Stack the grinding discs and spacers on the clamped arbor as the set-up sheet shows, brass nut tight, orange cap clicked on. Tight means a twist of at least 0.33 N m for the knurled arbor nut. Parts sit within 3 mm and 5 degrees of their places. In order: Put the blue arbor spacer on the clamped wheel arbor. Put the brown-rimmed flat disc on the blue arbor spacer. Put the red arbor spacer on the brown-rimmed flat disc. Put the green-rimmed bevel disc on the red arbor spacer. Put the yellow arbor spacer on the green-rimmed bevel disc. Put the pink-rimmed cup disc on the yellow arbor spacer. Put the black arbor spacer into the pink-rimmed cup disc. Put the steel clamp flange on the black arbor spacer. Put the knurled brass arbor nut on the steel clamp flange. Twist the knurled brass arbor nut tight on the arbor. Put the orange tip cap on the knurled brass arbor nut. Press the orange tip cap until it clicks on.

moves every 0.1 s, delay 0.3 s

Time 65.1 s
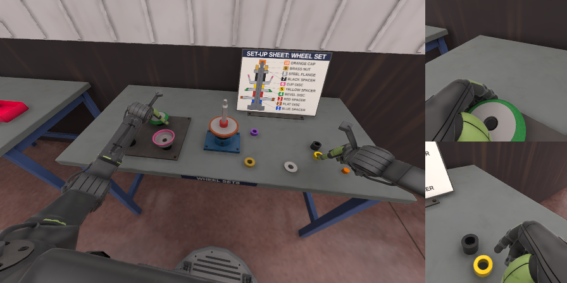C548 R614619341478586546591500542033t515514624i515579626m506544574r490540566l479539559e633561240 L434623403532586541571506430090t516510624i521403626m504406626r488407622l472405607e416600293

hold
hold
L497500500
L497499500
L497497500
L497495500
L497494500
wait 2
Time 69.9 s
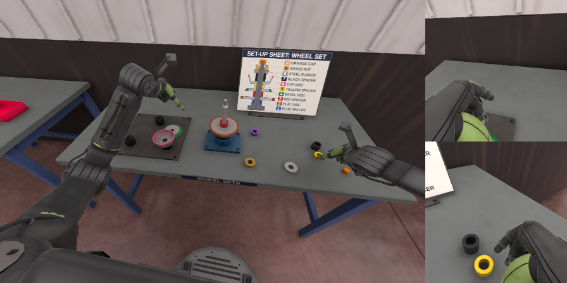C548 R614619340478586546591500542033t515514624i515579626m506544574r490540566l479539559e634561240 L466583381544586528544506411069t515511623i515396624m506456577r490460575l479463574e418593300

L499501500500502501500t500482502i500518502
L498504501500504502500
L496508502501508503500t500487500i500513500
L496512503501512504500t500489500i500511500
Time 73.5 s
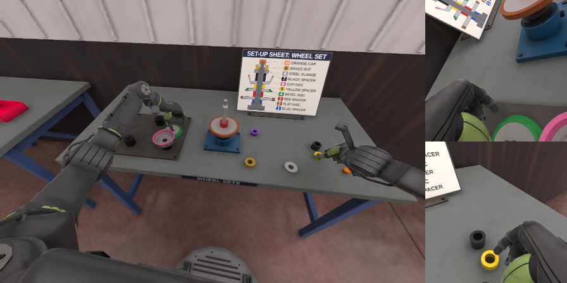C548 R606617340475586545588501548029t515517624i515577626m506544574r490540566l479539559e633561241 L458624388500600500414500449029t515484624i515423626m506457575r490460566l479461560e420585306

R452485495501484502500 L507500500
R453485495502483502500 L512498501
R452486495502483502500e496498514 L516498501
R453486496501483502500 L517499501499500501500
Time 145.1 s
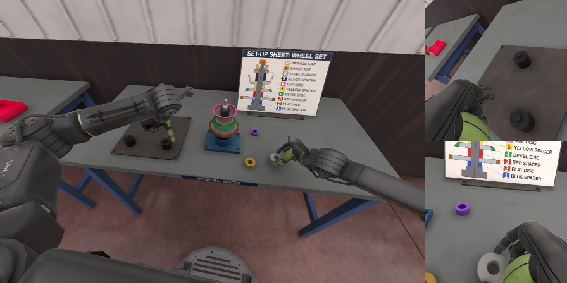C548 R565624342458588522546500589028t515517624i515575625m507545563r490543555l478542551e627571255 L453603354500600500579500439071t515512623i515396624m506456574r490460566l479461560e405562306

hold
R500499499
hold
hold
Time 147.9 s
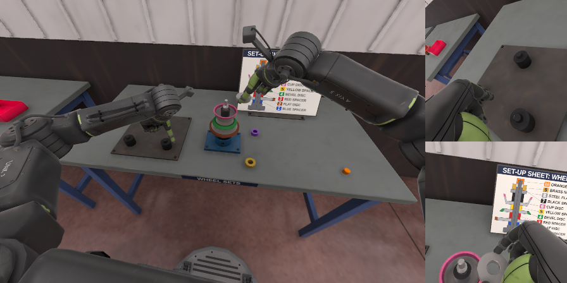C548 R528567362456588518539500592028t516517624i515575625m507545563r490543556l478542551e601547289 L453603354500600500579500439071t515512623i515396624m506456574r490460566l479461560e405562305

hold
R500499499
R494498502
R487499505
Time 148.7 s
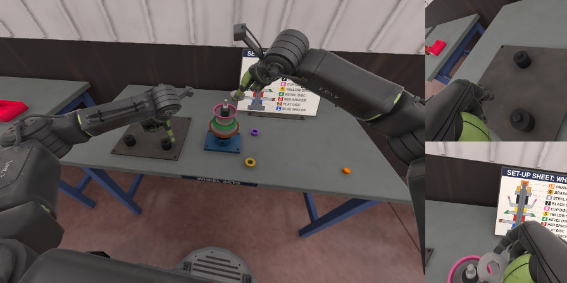C548 R523567365456588519539500592028t516517624i515575625m507545563r490543556l478542551e597546292 L453603354500600500579500439071t515512623i515396624m506456574r490460566l479461560e405562306

R498516500
R501515499
R501515498
R500515498
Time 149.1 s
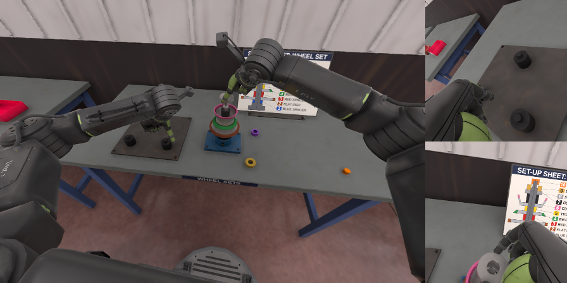C548 R515572368456588519539500592028t516517624i515575625m507545563r490543556l478542551e590548295 L453603354500600500579500439071t515512623i515396624m506456574r490460566l479461560e405562305

R500513499
R501510499
R502504498
R501501498
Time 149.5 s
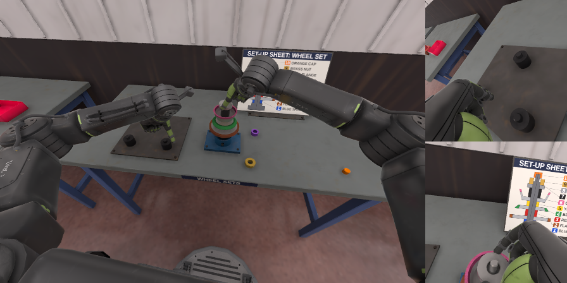C548 R515580368456588519539500592028t516517624i515575625m507545563r490543556l478542551e590551295 L453603354500600500579500439071t515512623i515396624m506456574r490460566l479461560e405562305

hold
R501498499
hold
hold
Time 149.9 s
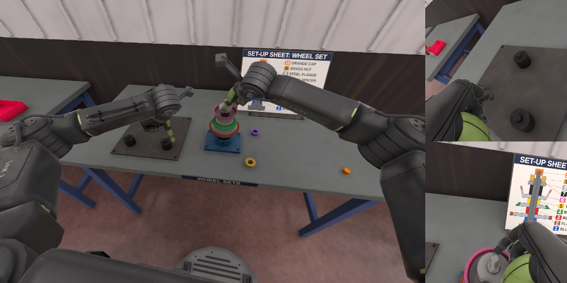C548 R515582368456588519540500592028t516517624i515575625m507545563r490543556l478542551e590553295 L453603354500600500579500439071t515512623i515396624m506456574r490460566l479461560e405562305

hold
R502497498
hold
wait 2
Lm500500501
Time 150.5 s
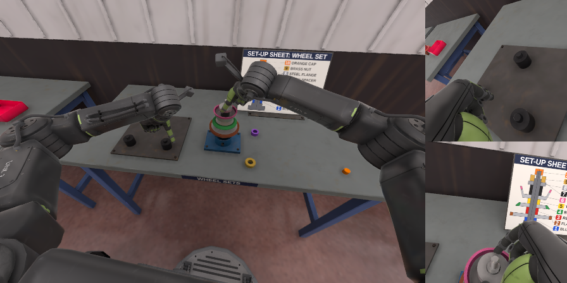C548 R515582368456588519540500592028t516517624i515575625m507545563r490543556l478542551e590553295 L453603354500600500579500439071t515512623i515396624m506456574r490460566l479461560e405562305

Li503498500m499500512
Li506498500m498491532
Li507498500m499462547
Li506499500m501441537
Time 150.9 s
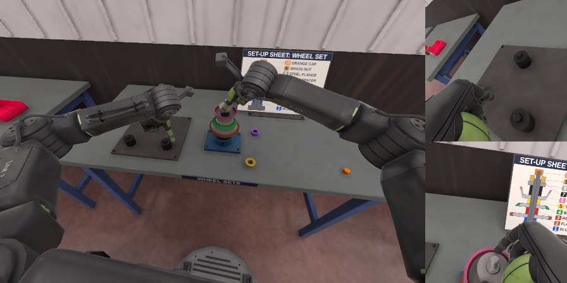C548 R515581368456588519540500592028t516517624i515575625m507545563r490543556l478542551e590553295 L453603354500600500579500439071t515512623i516396624m506457577r490460566l479461560e405562305

Li503500500m502455517
Lm502472502
Lm500489499
hold
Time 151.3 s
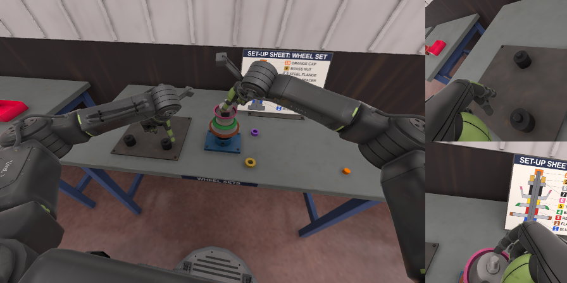C548 R515581368456588519540500592028t516517624i515575625m507545563r490543556l478542551e590553295 L453603354500600500579500439094t515512623i523394624m505411626r490460566l479461560e405562305

Rt500508499i501492499
Rt499500500i500499500 Lm500499500
Rt500498500i500502500
Rt500496500i500504500
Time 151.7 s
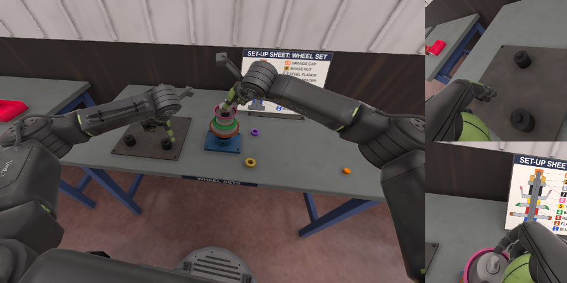C548 R515581368456588519540500592028t516517624i515575625m507545563r490543556l478542551e590553295 L453603354500600500579500439096t515512623i524394624m506394625r490460566l479461560e405562305

R501499499t500496500i500504500
Rm500500502r500499501l500499501
Rm500499506r500499502l501497503
Rt499499500i500501500r500498506l501497504
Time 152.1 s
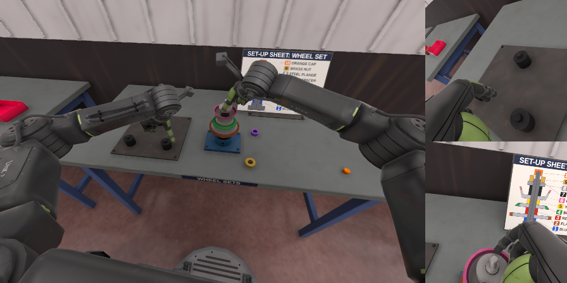C548 R515581368456588519540500592032t516514624i515579625m507545563r490543556l478542551e590553295 L453603354500600500579500439096t515512623i524394624m506394625r490460566l479461560e405562306

Rm500500506r500499504l500500504
Rt499500500m500500506r500499507l500500503
R504498497t500495500i500505500 L504499497t500489501i500515501m500512500
R510497495t500495500r500499504l500500502 L510501495500501500500e504494504
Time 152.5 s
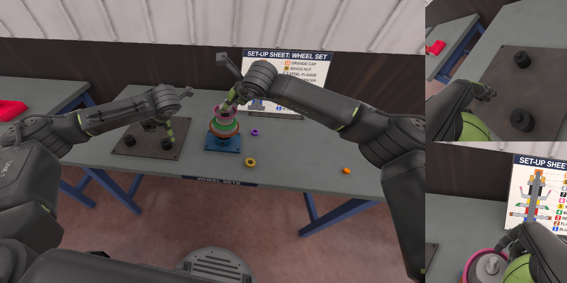C548 R515581369456588519540500592035t516512624i515581625m507544569r490541560l479539554e590553295 L453603354500600500579500439096t515512623i524394624m506394625r490460566l479461560e405562305

R518496492i500504500l500500502 L521503491500504500500t500487501i500513500m500512500e511487509
R526498488500501500500 L534504486500506500500t500488500i500510500m500512500e517484513
R535501485500502500500t500513500i500488500l501499502 L543506482500509500500t500489500i500505500m500512500e525482516
R542505482500504500500t500513500 L547507481500511501500t500495500i500505500m500505500e530482517
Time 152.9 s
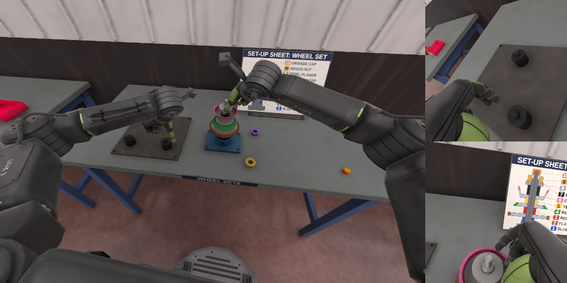C548 R519581367456588519539500592042t515508624i515585625m507544574r490540565l478540557e594553293 L458604352500600500577500437078t515500624i524410625m506405625r490460566l479461560e407560307

R545509481500506500500t500507500i500493500 L548507482500512500500i500501500e534488516
R546511480500507500500t500505499i500495499 L549507483500513500500t500494500i500504500m500502500l500500499
R546512480500508500500t500501500i500498500 L549507483500514500500t500498500i500501500l501500500
R546512480500508500500t500502500 L549506484500514500500t500493500i500504500m500505500r500500499l500500499
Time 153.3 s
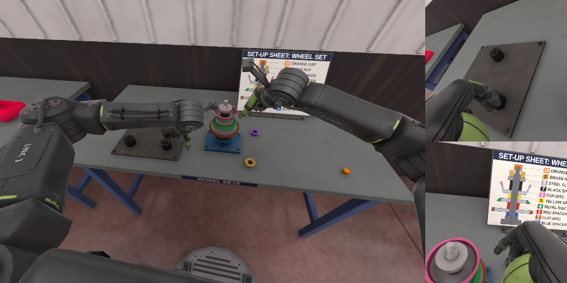C548 R533583361457588521544500590026t515518624i515575625m507544574r490540566l479539559e604554287 L475608346500600500568500427061t515491625i524416625m506415625r490460566l479461560e416555313

R546513480500508500500t501505499i501493499m500500499 L549505486500514499500t500501500i500499500m500501500r500500501l500500501e538502508
R545514481500509500500t500499500i500499500m499500501 L550504488500515499500
R545514481500510500500t500499500i500501500 L551503491500515500500r500500501
R544514481500510500500m500500501 L551503493500514500500
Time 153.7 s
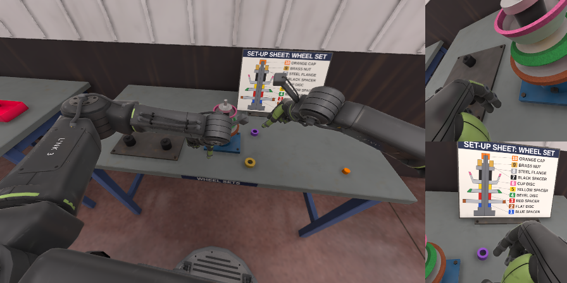C548 R554588353460588526554499584023t515520624i515573625m507544574r490540566l479539559e618557274 L496611339499600500552500415053t515487625i524419625m506418625r490460565l479461559e432555318

R544515481500510500500 L551503495500513499500e540501499
R544515481500510500500 L551504496500512499500e539499497
R544514481500510500500 L546506497500510499500
R544516481500510501500 L539509496500508499500
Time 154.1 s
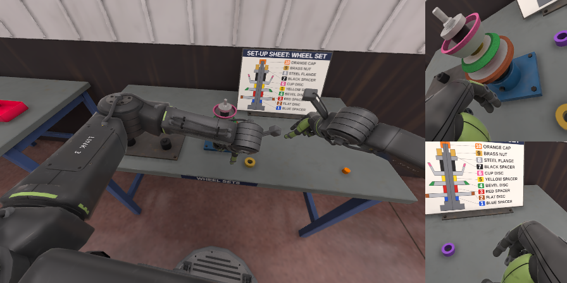C548 R576596344464587533568500574023t515520624i515572625m506544575r490540566l479539559e629559254 L522613336499600500530500405057t515489625i524417625m506418625r490460567l478461560e454556320

R543515481500509500500 L528509496501506499500
R543515481500509500500 L516508497
R543516482500509500500 L507505498500502500500e506509497
R543517482500509500500
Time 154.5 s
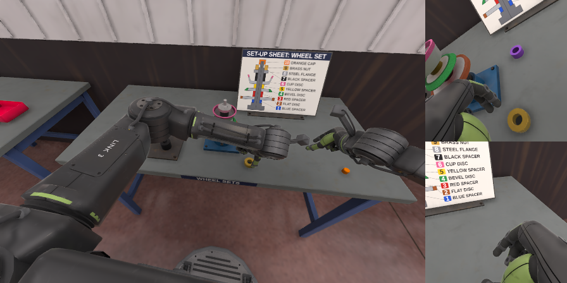C548 R596603336469587538578500563023t515520624i515572625m506544575r490540566l479539559e634558238 L539617334500600500517500402057t515489625i524417625m506418625r490460567l478461560e468558318

R544517482500509500500
R543517482500508500500
R540517483500507500500
R534516485500505500500
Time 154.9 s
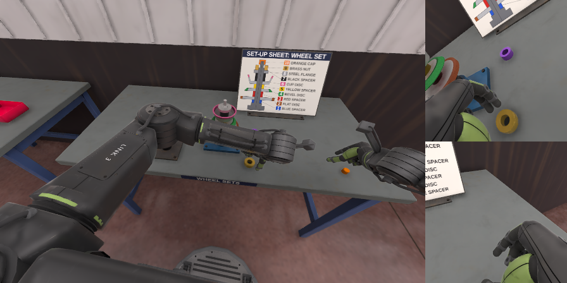C548 R614610330473587542585500553023t515520624i515572625m506544575r490540566l479539559e635557228 L541618334499600500516500401057t515489625i524417625m506418625r490460567l478461560e470560317

R524512489500504500500
R515508493
R507504496
hold
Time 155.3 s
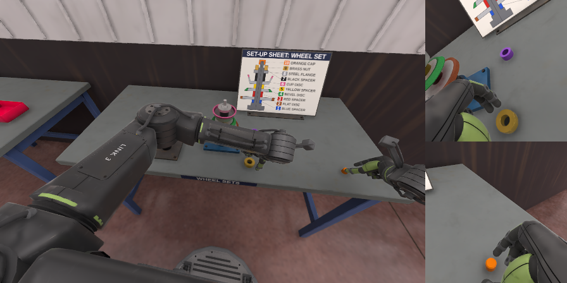C548 R630618323477587544589501546023t515520624i515572625m506544575r490540566l479539559e635554220 L541618334499600500516500401057t515489625i524417625m506418625r490460567l478461560e469560317

R499499499
hold
hold
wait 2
R497499500 L498500500
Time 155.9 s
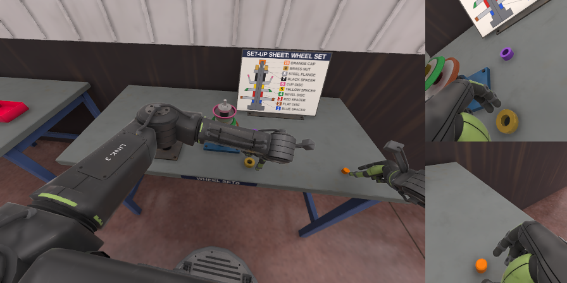C548 R633620322478587544590501544023t515520624i515572625m506544575r490540566l479539559e635554218 L541618334499600500516500401057t515489625i524417625m506418625r490460567l478461560e469560317

hold
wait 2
L496503503e496506500
L494508508e494510500
L494515510e495512499
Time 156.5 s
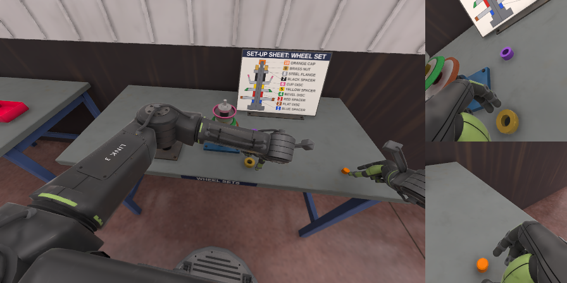C548 R633620322478587544590501544023t515520624i515572625m506544575r490540566l479539559e635554219 L541619335499600500516500401057t515489625i524417625m506418625r490460567l478461560e469561317

L496520508e497516497
L498517505e499514497
L500511501
L500505499
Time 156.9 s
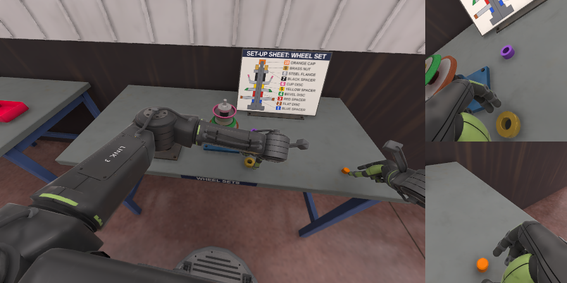C548 R633620322478587544590500544023t515520624i515572625m506544575r490540566l479539559e635554219 L539624338499600500516500401057t515489625i524417625m506418625r490460567l478461560e467566317

hold
hold
hold
Lt500488500i500512500m500512500
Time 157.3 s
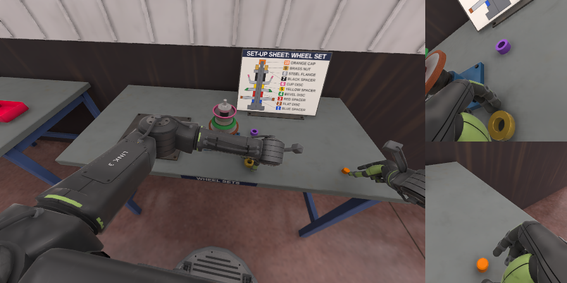C548 R633620322478587544590501544023t515520624i515572625m506544575r490540566l479539559e635554219 L539628339499600500516500401057t515489625i524417625m506418625r490460567l478461560e467568316

hold
Lt500489500i500512500m500512500
Lt500498499i500501499m500501499r500500499l500500499
Lt501491498i499503499m500503498r500500498l501500498
Lt501482496i499506498m500506497r500500497l501500497
